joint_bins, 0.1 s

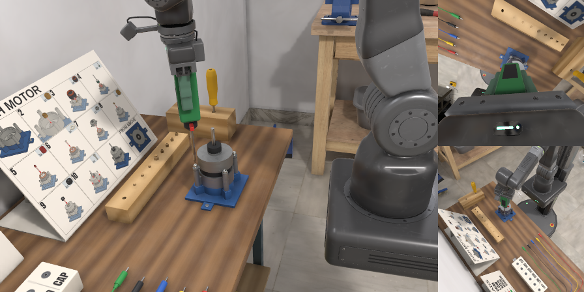R joints -8 19 96 0 65 163, 464 -7 248, 0 0 -100, 44 -90 1, 42. Torso joints 488. Camera 178 674 579, 27 -81 -52, -96 -27 -7

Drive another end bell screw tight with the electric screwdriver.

128 129 129 128 126 128 73 128
